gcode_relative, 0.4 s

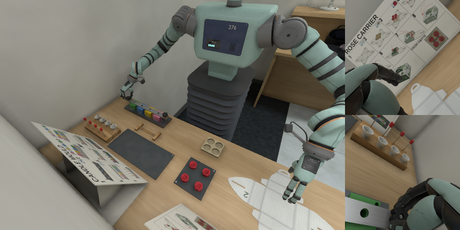R 297 -478 873, 0 0 -100, 87 -49 0, 17, tips 11 24 104, 19 51 104, 4 57 105. L 450 401 981, 0 0 -100, -100 0 0, 81, tips 13 10 103, 18 -89 104, 3 -89 105. Base. Camera 813 236 1467, -60 -43 -67, -56 83 -3

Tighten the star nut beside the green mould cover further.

T1 G91 G1 X0.9 Y-0.7 Z-0.1 A0.1 B-0.2 C-27.5 S2.0
T2 G91 G1 X0.3 Y0.0 Z-0.2
